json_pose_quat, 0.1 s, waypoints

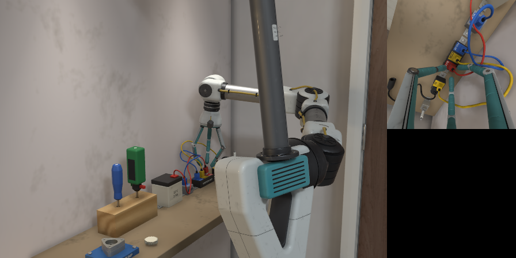R 690 -388 74, 10 4 -99, 95 29 10, 32, tips 0 -22 200, 20 13 200, -19 11 200. Base. Camera -611 755 590, 75 -62 -22, -64 -77 -2
{"arm": {"position": [0.690, -0.388, 0.074], "rotation": [0.027, 0.594, 0.803, 0.043], "gripper": 0.032, "thumb": [0.000, -0.022, 0.200], "index": [0.020, 0.013, 0.200], "middle": [-0.019, 0.011, 0.200]}, "base": [0.000, 0.000, 0.000]}

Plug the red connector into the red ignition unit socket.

{"arm": {"position": [0.692, -0.386, 0.073], "rotation": [0.033, 0.595, 0.802, 0.046], "gripper": 0.027, "thumb": [0.000, -0.019, 0.200], "index": [0.016, 0.009, 0.200], "middle": [-0.016, 0.009, 0.200]}, "base": [0.000, -0.001, 0.000]}
